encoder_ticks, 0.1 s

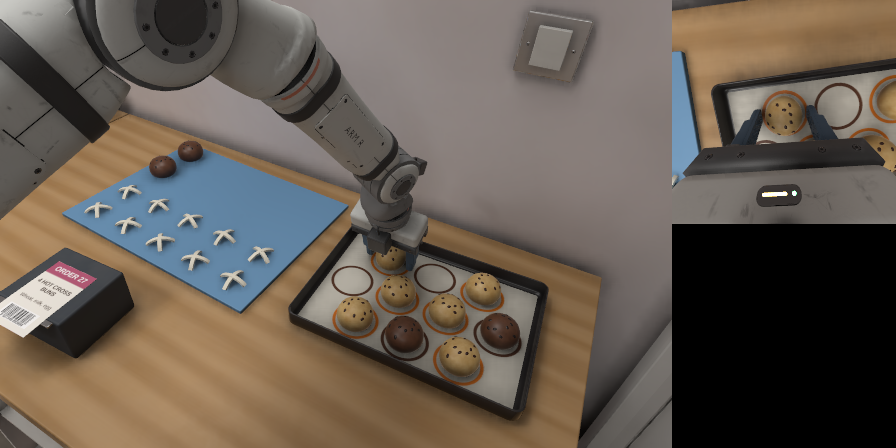R joints 16 56 81 13 24 -27, 743 -169 23, 33 0 -94, 0 -100 0, 64. Torso joints 556. Base. Camera 182 -363 558, 68 37 -63, 50 -86 4
2225,2684,2974,2195,2326,1744,64,556,0,0,2048

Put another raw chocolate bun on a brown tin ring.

2225,2676,2976,2193,2331,1747,64,557,0,0,2048
